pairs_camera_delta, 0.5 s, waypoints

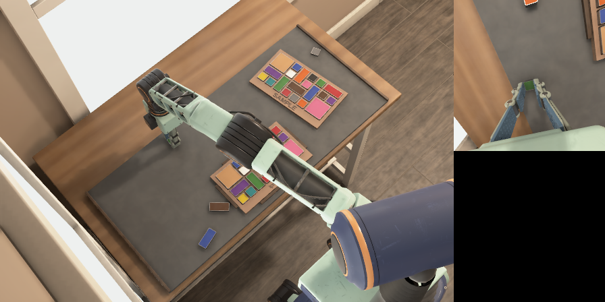R -160 -38 1705, 7 43 90, 60 70 -38, 23. Base. Camera 1547, -7 -43 -90

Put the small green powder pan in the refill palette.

position x=+6 y=-6 z=-15 rotation rx=+0.0 ry=-0.1 rz=-0.2 grip=-6 | base forward=+0 left=+0 turn_left=+0.0
